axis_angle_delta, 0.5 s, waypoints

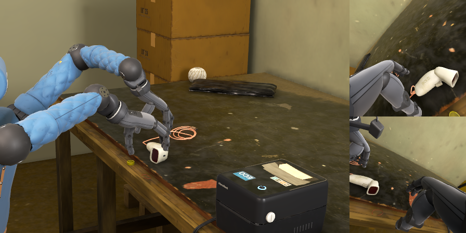R 619 152 105, 11 26 -96, 86 47 22, 77, tips 16 0 123, 28 93 125, 6 93 124, -17 93 121. L 555 388 73, -16 -2 -99, -72 -68 13, 93, tips 17 7 123, 28 -100 125, 6 -105 124, -18 -105 121. Camera 1136 -1309 670, -27 92 -29, 96 29 2

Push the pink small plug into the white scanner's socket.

right position: 0.0 0.0 0.0; gripper: 7.6; thumb: 0.0 0.0 0.0; index: 0.0 0.1 0.0; middle: 0.0 0.0 0.0; ring: 0.0 0.0 0.0
left position: 2.7 -2.9 -3.8; rotation: 0.06 0.98 -0.17 4.0; gripper: 7.5; thumb: 0.0 -1.3 0.0; index: 0.0 0.5 -0.1; middle: 0.0 1.0 0.0; ring: 0.0 0.8 0.0
